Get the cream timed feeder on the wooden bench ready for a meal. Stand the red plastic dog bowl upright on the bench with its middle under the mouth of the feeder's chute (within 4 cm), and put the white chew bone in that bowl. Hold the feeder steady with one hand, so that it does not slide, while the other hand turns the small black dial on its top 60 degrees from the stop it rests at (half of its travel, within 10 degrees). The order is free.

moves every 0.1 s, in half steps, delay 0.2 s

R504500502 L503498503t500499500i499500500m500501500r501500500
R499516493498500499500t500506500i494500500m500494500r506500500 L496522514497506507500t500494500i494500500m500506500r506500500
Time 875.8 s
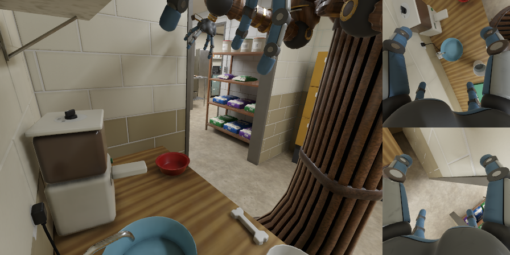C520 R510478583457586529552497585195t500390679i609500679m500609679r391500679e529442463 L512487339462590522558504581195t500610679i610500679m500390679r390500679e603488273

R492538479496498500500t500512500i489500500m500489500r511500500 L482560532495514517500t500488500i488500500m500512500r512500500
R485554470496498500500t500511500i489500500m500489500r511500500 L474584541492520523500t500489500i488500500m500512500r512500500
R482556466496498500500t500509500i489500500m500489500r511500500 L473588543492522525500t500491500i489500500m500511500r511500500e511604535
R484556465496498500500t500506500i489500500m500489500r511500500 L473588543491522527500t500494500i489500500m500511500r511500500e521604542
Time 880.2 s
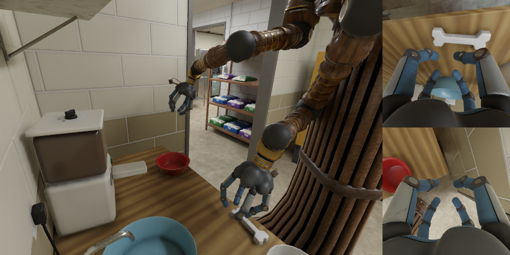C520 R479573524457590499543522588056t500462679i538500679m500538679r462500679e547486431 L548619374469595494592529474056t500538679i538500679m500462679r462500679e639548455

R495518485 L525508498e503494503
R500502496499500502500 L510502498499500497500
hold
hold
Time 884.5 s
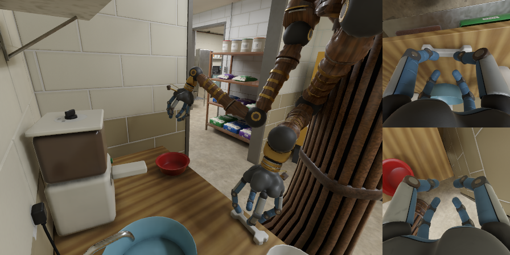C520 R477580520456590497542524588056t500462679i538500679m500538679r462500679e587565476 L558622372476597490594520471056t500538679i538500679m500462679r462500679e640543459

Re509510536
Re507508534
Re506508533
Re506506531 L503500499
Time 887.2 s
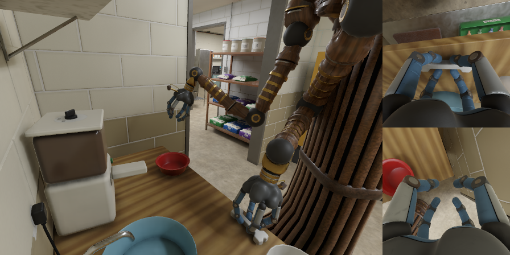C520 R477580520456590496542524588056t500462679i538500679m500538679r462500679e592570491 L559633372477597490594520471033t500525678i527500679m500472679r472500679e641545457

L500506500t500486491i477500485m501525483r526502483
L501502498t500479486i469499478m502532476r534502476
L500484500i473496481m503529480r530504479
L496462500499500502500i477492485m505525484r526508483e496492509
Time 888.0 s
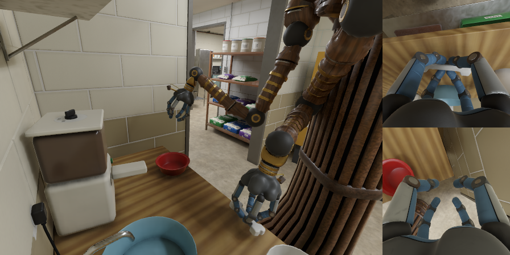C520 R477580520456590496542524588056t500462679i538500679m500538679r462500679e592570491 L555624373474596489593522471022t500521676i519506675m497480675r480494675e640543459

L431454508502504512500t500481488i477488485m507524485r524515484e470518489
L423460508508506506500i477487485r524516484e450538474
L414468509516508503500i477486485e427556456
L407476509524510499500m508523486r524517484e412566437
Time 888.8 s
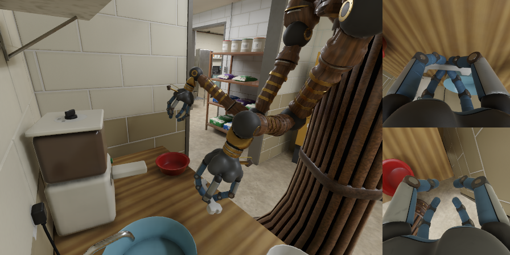C520 R477580520456590496542524588056t500462679i538500679m500538679r462500679e592570491 L518608379467594506589533469022t500522676i519505675m497481675r480496675e618557447

L435486514522510500500t499480487i477482484m510522486r524521484e442532427
L457490514517508501500e469526435
L468492515514506502500e485524437
L470494515514504502500t499480487i477481484m512522486r524521483e494526428
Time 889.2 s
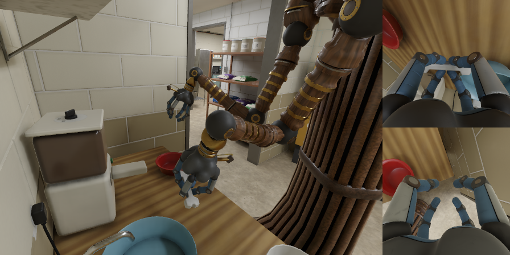C520 R477580520456590496542524588056t500462679i538500679m500538679r462500679e592570491 L502604382471593524587536467022t500522676i519505675m497481675r480496675e602567429

L470494515514504502500e505532402
L474496515511504500500e510530400
L483498515508504501500t499480487i477480483m513522486e509520423
L487498516e509512439
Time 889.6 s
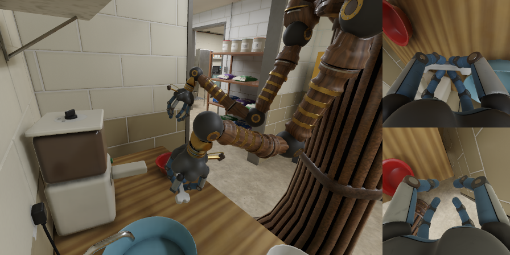C520 R477580520456590496542524588056t500462679i538500679m500538679r462500679e593570491 L495603386472590533587538468022t500522676i519505675m497481675r480496675e601573412

L488496519506502502500t499480487i477479483e509510432
L492500518504502500500e513510414
L492502514504502500500e515510387
L487496514506502500500t499480487i476478483m514522486e508504379
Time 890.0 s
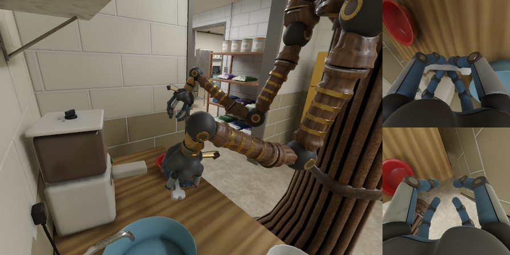C520 R477580520456590496542524588056t500462679i538500679m500538679r462500679e592570491 L491603390473589537586539468022t500522676i519505675m497480675r480496675e603576396

L488496512e497498405
L480492526506502502500t499480487m515522486e488492417
L475496548t499480487
L473500573500502500500t499479487m516522486r523521484
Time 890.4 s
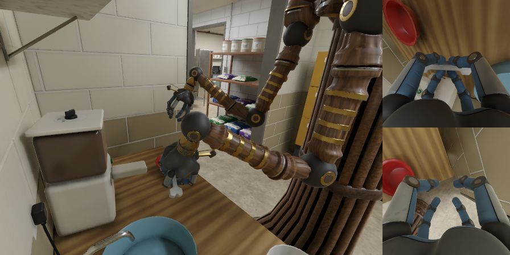C520 R477580520456590496542524588056t500462679i538500679m500538679r462500679e592570491 L488603393474589539586539467022t500522676i519504675m497480675r480496675e604577375

L480504587t499479487
L489504589499502502500t499479486
L495506589t499479486i476479482m517522486
L497508590499500502500t499479486e470494494
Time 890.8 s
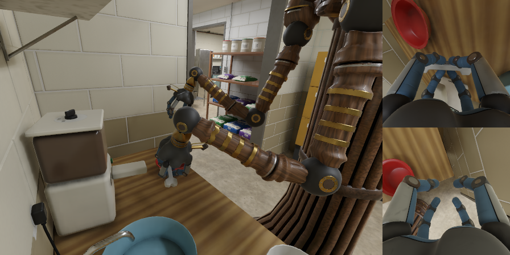C520 R477580520456590497542524588056t500462679i538500679m500538679r462500679e592570491 L483604409476589539586539466022t500521676i519504675m497480675r480496675e598575362

L499508589497500501500t498479486e463492491
L499508589499502502500t498479486e458490495
L499508589499502502500t498479486m518522485
L499508589t498479486
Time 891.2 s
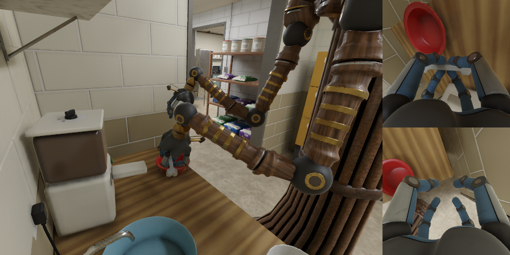C520 R477580520456590496542524588056t500462679i538500679m500538679r462500679e593570491 L482606429476590537586538465022t500521676i519504675m497480675r480496675e591573362

L497508590499502502500t498479486
L497508588t498479486m519522486
L498508586500502500500t498479486e443480513
L498506575t498479485e446480514
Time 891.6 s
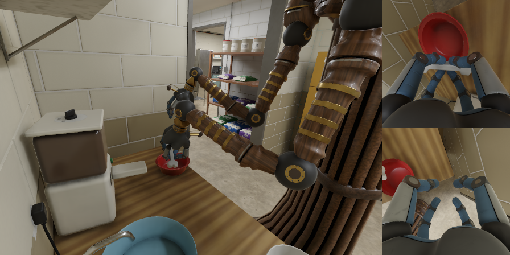C520 R477580520456590497542524588056t500462679i538500679m500538679r462500679e592570491 L481608449476590537585538463022t500521676i519505675m497480675r480496675e580571363

L500502546499500502500t498479485e471492516
L502500516t498479485m519522485e496502514
Lt498479486e503502508
Lt498479486
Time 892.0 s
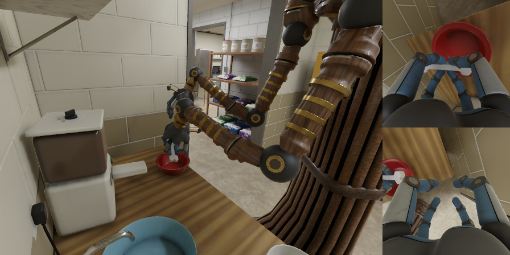C520 R477581520456590496542524588056t500462679i538500679m500538679r462500679e593570491 L480610462477590536585537462022t500521675i519505675m497480675r480495675e570567366

L501498498502500501500t498479486
Lt498479486
L503504499t498478486
L504520502t498478485
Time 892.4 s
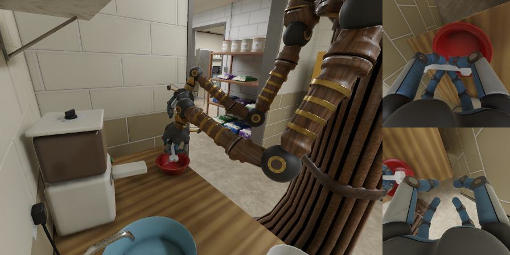C520 R477580520456590496542524588056t500462679i538500679m500538679r462500679e593570491 L480610462476590537585538462022t500521675i519505675m497480675r480495675e571568367

L506536502t498478485
L506542502t498478485
L504540502t498478485
L504532502t498478485
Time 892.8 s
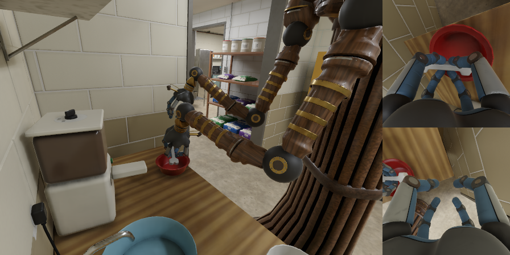C520 R477580520456590496542524588056t500462679i538500679m500538679r462500679e593570491 L481616463476590537585538462022t500521675i519505675m497480675r480495675e573569368

L504526502t498478485
L502522501t498478485
L503520499t498484490i484482489m516515491r516518490
Lt498485491i486483491m515513492r514517491
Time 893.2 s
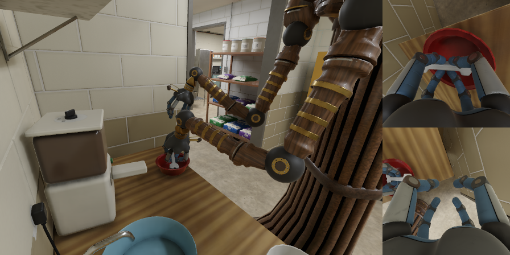C520 R477580520456590496542524588056t500462679i538500679m500538679r462500679e593570491 L481623463476590537585538462022t500521675i519505675m497480675r480495675e576570369

Lt498483489i482481488m516516490r517519489
Lt498480487i479480485m516520487r521520486
Lt498478485i476480483m516523485r524522484
Rt500501500i499500500m500499500r501500500 L500500500t499484490i481490488m511517490r519511489
Lt500495498i495496498m504505498r505504498
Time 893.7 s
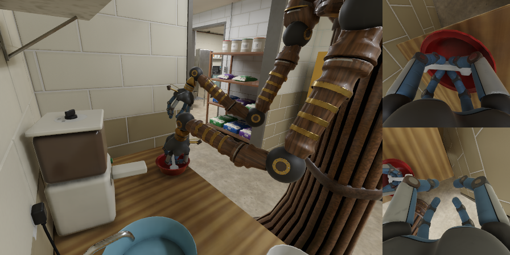C520 R477580520456590496542524588056t500462679i538500679m500538679r462500679e593570491 L481625463476590537585538462022t500521675i520504675m497480675r480495675e577570370

L503498499t500501500i501500500m500499500r499500500
Lt500502500i502499500m500498500r498501500
Lt500502500i502499500m501498500r498501500
Lt500502500i503498500m501498500r498502500
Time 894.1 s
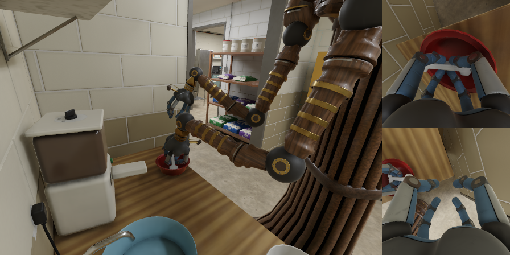C520 R477580520456590496542524588054t500463679i537500679m500537679r463500679e593570491 L481625463476590537585538462025t500523676i520506675m496479676r478494676e577570370

Lt500504500i505498500m501496500r496502500
Lm501496500
hold
Lt500502501i504499502m501496501r496501501
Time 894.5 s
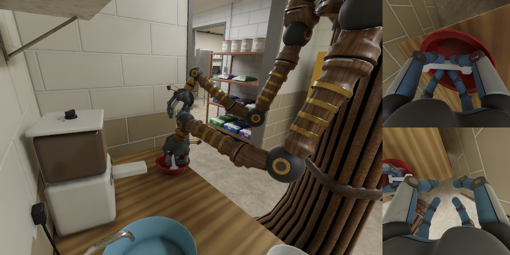C520 R477580520456590496542524588054t500463679i537500679m500537679r463500679e593570491 L481625463476590537585538462032t500527676i524504675m497475676r475495676e577570370

L503494499t500503502i505498503m502495502r495503502
L504478491t500504502i506497502m502495502r494503502
L506458485498502499500t500504502i505497502m502495502r495503502e487494486
L506436492491508501500e458482480
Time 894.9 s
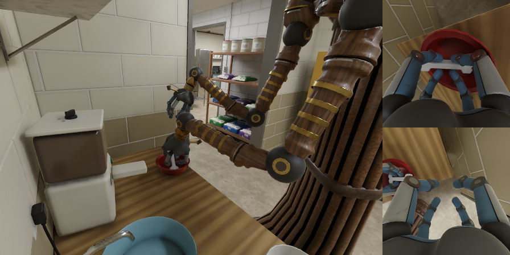C520 R477580520456590496542524588054t500463679i537500679m500537679r463500679e593570491 L481624463476590537585538462040t500530677i529503677m499471677r471497677e577570370

L501418498485514500500t500502501i502499501r498501501
L500406506479518498500
L496398509475522498500
L493394506472526499500e380426501
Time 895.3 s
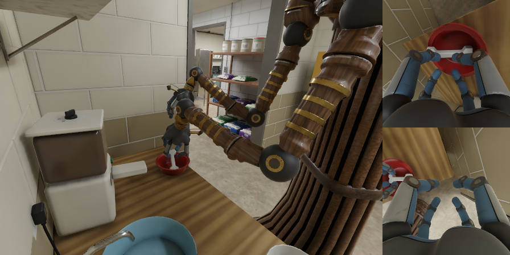C520 R477580520456590496542524588054t500463679i537500679m500537679r463500679e593570491 L481609461478593531582534453047t500533679i533500679m500467678r467500678e570567367

L487394499472526499500e385418505
L480396491472526499500e393416511
R508500491 L475398483473526497500e402416515
R529510462499498497500 L469400476473526497500e414414513
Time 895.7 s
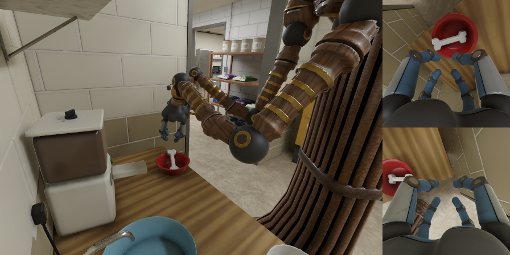C520 R477580520456590496542524588054t500463679i537500679m500537679r463500679e593570491 L479587461483597514571522433047t500533679i533500679m500467678r467500678e546553366

R547520435497498497500 L465404470474524500500e423412513
R553524427496500498500 L466408468474522500500e433414511
R551524426496498498500 L469414470475522498500e434408507
R549522430495498496500 L467418471477522499500e433390493
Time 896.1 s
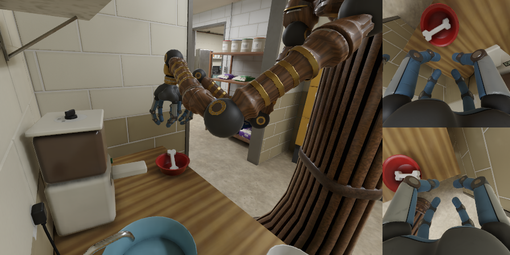C520 R484584510457590495542524587054t500463679i537500679m500537679r463500679e599573492 L471566454484599497557507418047t500533679i533500679m500467678r467500678e528535368

R548522433 L465422470477522499500e438378487
R549522432495498496500 L460426466476522501500e447378491
R553524427495498496500 L456428460474524500500e457382493
R554524423495498496500 L452434454474524500500e467392495
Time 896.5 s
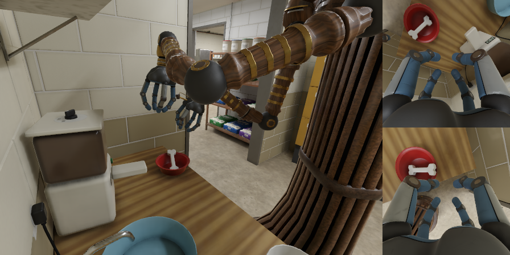C520 R494589494459591493542526587054t500463679i537500679m500537679r463500679e613576496 L463548447483597482542490410047t500533679i533500679m500467678r467500678e514511367

R554524423 L447442451474524500500e477408497
R546532428497498497500 L444452448474524500500e482406497
R534544436495498496500 L439460444474524500500e485390494
R514554452e508498506 L433470437474524500500e492380494
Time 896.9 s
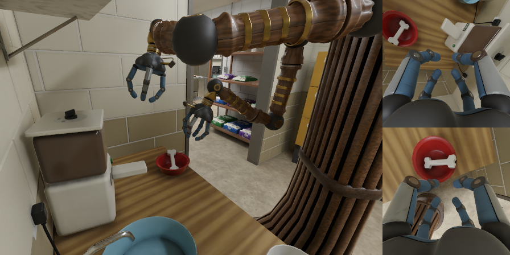C520 R506595477461592491542527587054t500463679i537500679m500537679r463500679e624578501 L451534436479592466524471407047t500533679i533500679m500467678r467500678e506488365

R495560472 L430478434474524500500e497382501
R485562485e499500497 L429482433474524500500e501414503
R478560491 L429482433474524500500e503454503
R483542495 L430484434476524501500
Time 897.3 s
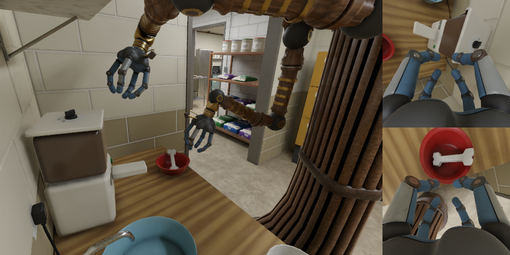C520 R507608468463592489542527587054t500463679i537500679m500537679r463500679e628579503 L435529421471583452507452413047t500533679i533500679m500467678r467500678e504462363

R496520500 L434492435476524501500
R502500501 L451490451481518503500
L481496479
L498498499
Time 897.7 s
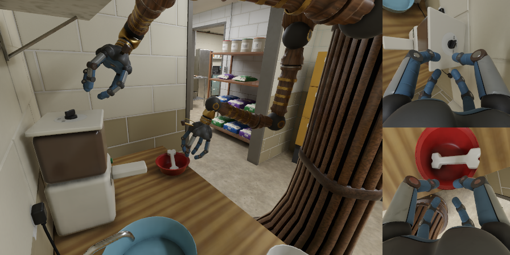C520 R504615467463592489542527587054t500463679i537500679m500537679r463500679e627579503 L419525406463573443492436423047t500533679i533500679m500467678r467500678e505454363

L505498504499502502500
hold
L503500503500500500500
hold
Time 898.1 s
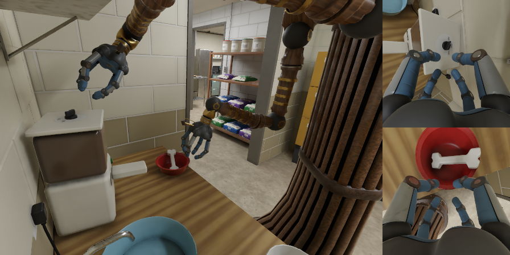C520 R504615467463592489541528587054t500463679i537500679m500537679r463500679e628579503 L417525405461572443490435425047t500533679i533500679m500467678r467500678e505454362

hold
R497510501
R489528500
R487538499
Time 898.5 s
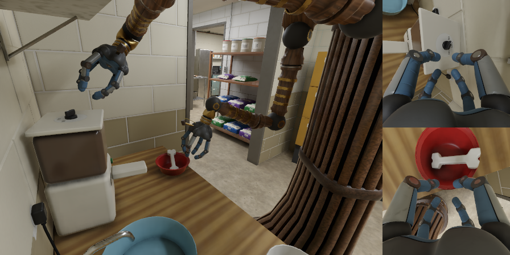C520 R504615467463592489541528587054t500463679i537500679m500537679r463500679e628579503 L417525405461572443490435425047t500533679i533500679m500467678r467500678e505454362

R488534497
R489528495
R491526496
R494520498
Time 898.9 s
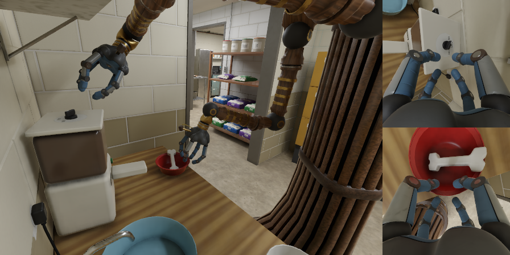C520 R501623466463592489542527587054t500463679i537500679m500537679r463500679e626579502 L417525405461572443490435425047t500533679i533500679m500467678r467500678e505454362

R498508499
R502502501
hold
hold
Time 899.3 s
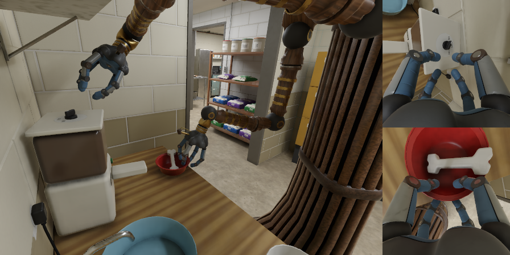C520 R499627466463592489541528587054t500463679i537500679m500537679r463500679e626579501 L417525405461572443490435425047t500533679i533500679m500467678r467500678e505454362

R502498501t500501500m500499500r501500500
Rt500506500i495500500m500495500r505500500
hold
Rt500506500i495500500m500495500r505500500
Rt500506500i495500500m500495500r505500500
Rt500506500i495500500m500495500r505500500
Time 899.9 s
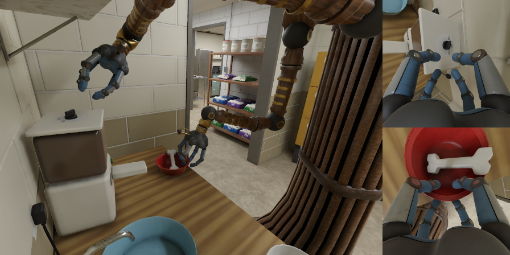C520 R499627466463592489541528587046t500468679i534500679m500534679r467500679e626579501 L417525405461572443490435425047t500533679i533500679m500467678r467500678e505454362

Rt500506500i495500500m500495500r505500500
Rt500506500i495500500m500494500r506500500
Rt500506500i495500500m500494500r506500500
Rt500506500i495500500m500494500r506500500
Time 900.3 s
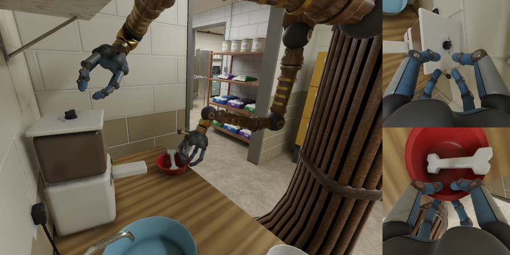C520 R499627466463592489541528587034t500475679i528500679m500528679r472500679e626579501 L417525405461572443490435425047t500533679i533500679m500467678r467500678e505454362

Rt500501500i495500500m500494500r506500500
Ri494500500m500494500r506500500
Rt500499499i494500499m500494499r506500499
Ri494500499m500494499r506500499
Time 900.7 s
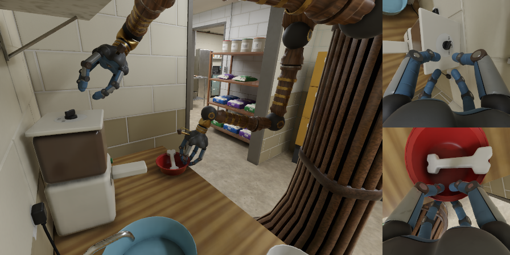C520 R499627466463592488541528587021t500480680i523500679m500522679r478500679e626579501 L417525405461572443490435425047t500533679i533500679m500467678r467500678e505454362

Ri494500500m500494500r506500500
Rm500495500r505500500
Ri495500500m500499500r505500500
Ri499500499r506500499
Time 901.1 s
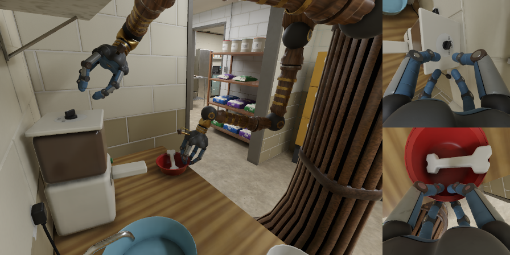C520 R499627466463592489541528587016t500479679i516500679m500515679r485500679e626579501 L417525405461572443490435425047t500533679i533500679m500467678r467500678e505454362

Rr506500499
Rt500505498i491500495m500490495r508500495
Rt500513493i478500487m500478487r520500486
Rt500517490i472500483m500472482r525500482
